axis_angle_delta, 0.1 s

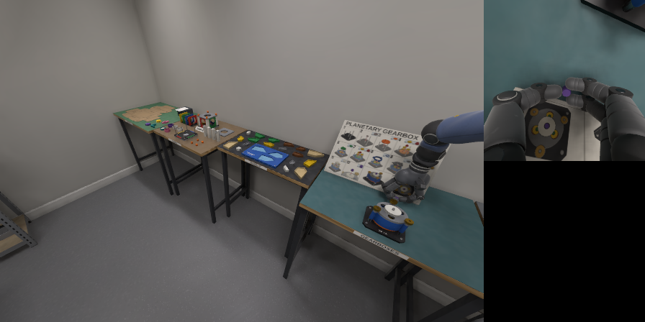R 571 -841 4, 0 1 -100, 55 83 1, 5, tips 0 -15 158, 15 11 160, -15 14 160. Base. Camera 141 -26 613, 82 -15 -56, -18 -98 -1

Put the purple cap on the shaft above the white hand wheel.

position: -0.4 0.7 1.7; gripper: 0.3; thumb: 0.0 0.1 0.0; index: 0.0 0.0 0.0; middle: 0.0 -0.1 0.0
base: 0.0 0.0 0.0
